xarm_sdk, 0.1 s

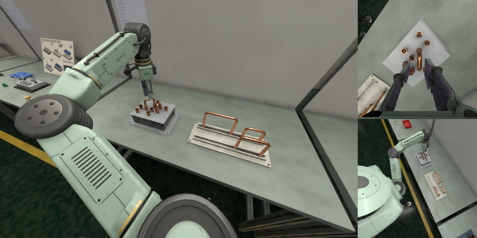R 719 241 166, 0 1 -100, 84 54 1, 34. Base. Camera 237 13 491, 71 11 -70, 16 -99 0
arm.set_servo_cartesian([719.2, 240.6, 165.7, 179.5, -0.3, 122.9])
arm.set_gripper_position(241)
base.move(0.0, 0.0, 0.0)

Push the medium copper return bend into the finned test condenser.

arm.set_servo_cartesian([714.8, 210.2, 181.6, 179.6, -0.4, 120.4])
base.move(-0.1, -0.1, 0.0)
